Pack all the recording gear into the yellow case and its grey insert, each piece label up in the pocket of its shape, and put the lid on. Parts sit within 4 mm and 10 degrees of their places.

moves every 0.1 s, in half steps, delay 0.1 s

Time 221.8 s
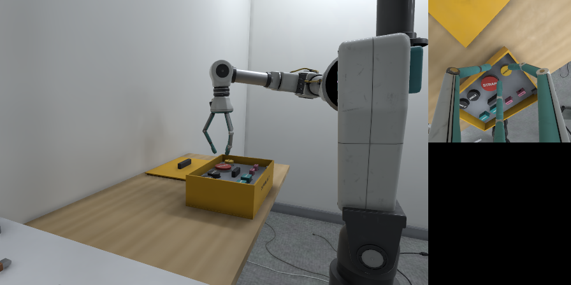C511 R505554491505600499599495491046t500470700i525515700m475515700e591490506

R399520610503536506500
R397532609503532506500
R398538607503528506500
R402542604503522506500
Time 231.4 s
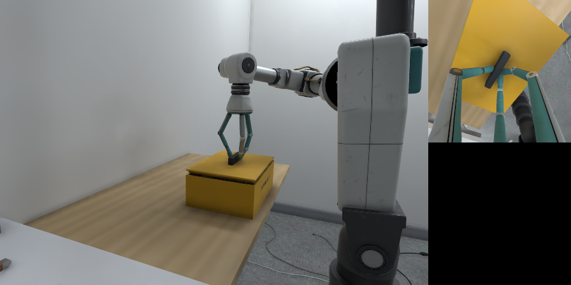C511 R519552457500600501592500460008t500479698i504504698m497504699e591488506

R500506498
R500504498
R500502496
R500500496
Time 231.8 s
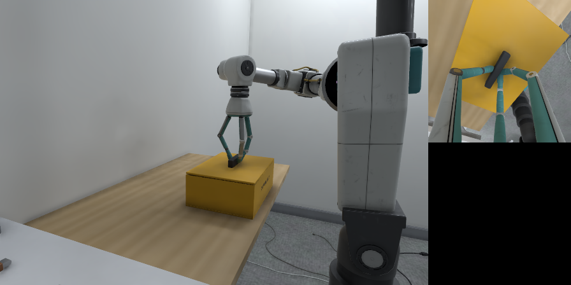C511 R519554457501600501592499460008t500479698i504504698m497504699e590489506

R500498496
hold
hold
R500498496
R500500496
R500502498
Rm527482484
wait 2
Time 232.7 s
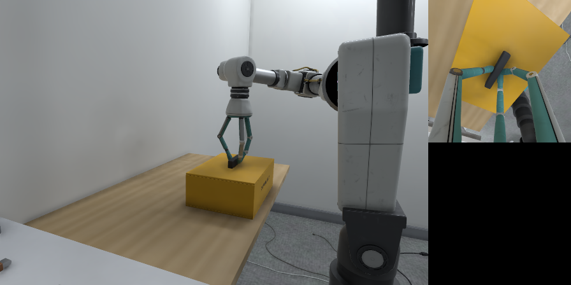C511 R519555457501600501592500460008t500479698i504504698m497504699e590489506

R500504496500500498500t500512497i485491494m514491493
Rt500499500i500500501m501500500
Ri501500500m499500500
Rt500499500i501500500m499500500
Rt500499500i501500499m499500500
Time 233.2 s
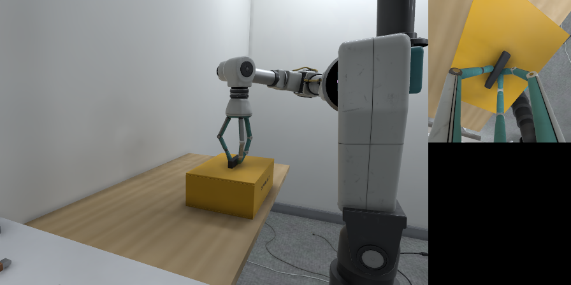C511 R519555457502600501592499460012t500477698i506505699m496505699e589489506

Rt500498500i502501500m498501500
Rt500490501i513506500m488506500
Rt500488500i519509500m479510499
Rt500493501i514507501m484507500
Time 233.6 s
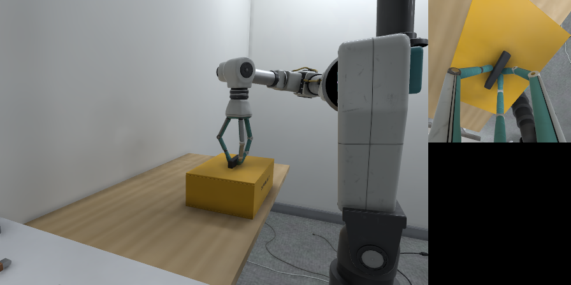C511 R519555457502600501592499460021t500473699i510507699m492507699e589489506

Rt500499500m492503500
R500494498t500503500
R500488498t500504500
R502468496t500504500
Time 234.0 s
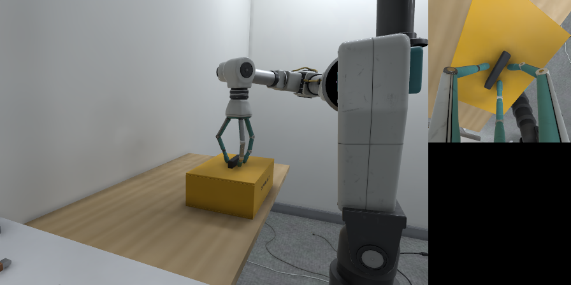C511 R519555457502600501592499460047t500466699i524514700m476514699e589489506

R505440494t500504500
R517408490t500496500i506503499m494503500
R539382478
R556374470i505503500m495503500
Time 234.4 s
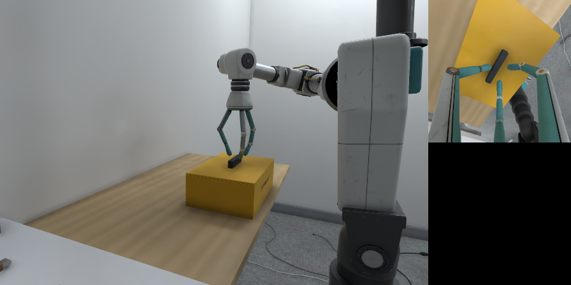C511 R519547456501600501592499460046t500470699i525515700m475514699e589487506

R564382465
R558410470
R541442478e521482496
R524470487
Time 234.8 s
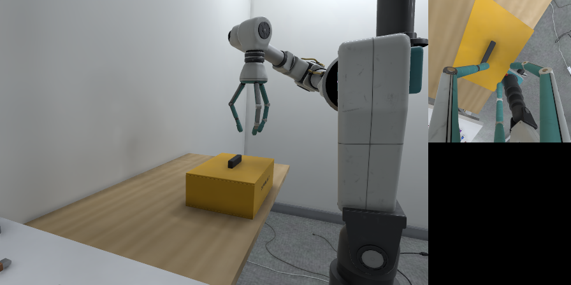C511 R529526451501600501592500460057t500465699i530518700m470517699e592481506

R509486493
hold
hold
hold
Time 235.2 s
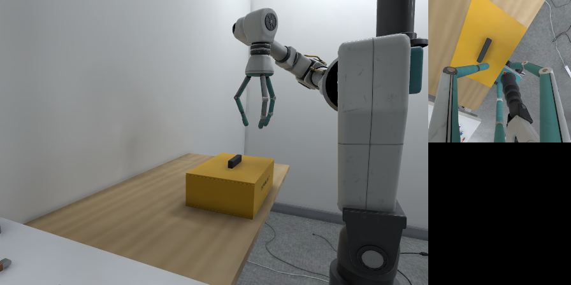C511 R532523450502600501592499460057t500465699i530518700m470517699e592479505

hold
hold
hold
hold
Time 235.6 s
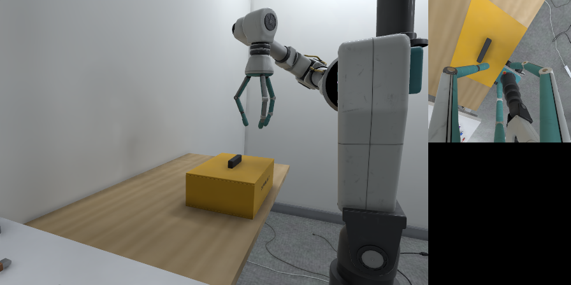C511 R532523450502600501592499460057t500465699i530518700m470517699e592479505

hold
hold
hold
hold
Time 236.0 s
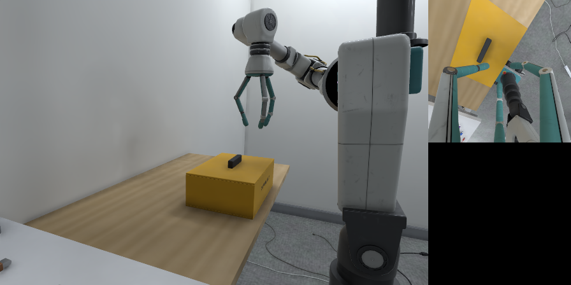C511 R532523450502600501592499460057t500465699i530518700m470517699e592479505

done
